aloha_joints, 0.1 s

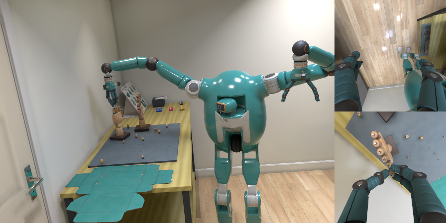R joints 39 131 -76 54 142 -87 -124, 110 -785 1125, -1 -1 -100, 48 88 -1, 3, tips 0 -10 144, 12 9 145, -12 11 146. L joints 95 92 -50 107 -65 113 -45, 368 349 1177, 0 0 -100, 0 -100 0, 126, tips 0 75 145, 12 -74 147, -12 -74 147. Torso joints 475. Base. Camera 1898 181 1560, -92 -30 -26, -28 95 -11
[1.655, 1.610, -0.873, 1.871, -1.133, 1.965, -0.789, 1.00, 0.000, 0.075, 0.145, 0.012, -0.074, 0.147, -0.012, -0.074, 0.147, 0.689, 2.290, -1.329, 0.938, 2.478, -1.514, -2.171, 0.03, 0.000, -0.010, 0.144, 0.012, 0.009, 0.145, -0.012, 0.011, 0.146, 0.475, 0.000, 0.000, 0.000]

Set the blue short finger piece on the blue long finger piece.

[1.655, 1.610, -0.873, 1.871, -1.133, 1.965, -0.789, 1.00, 0.000, 0.075, 0.145, 0.012, -0.074, 0.147, -0.012, -0.074, 0.147, 0.689, 2.288, -1.332, 0.937, 2.477, -1.512, -2.173, 0.00, 0.000, -0.007, 0.142, 0.012, 0.007, 0.145, -0.012, 0.007, 0.145, 0.475, 0.000, 0.000, 0.000]
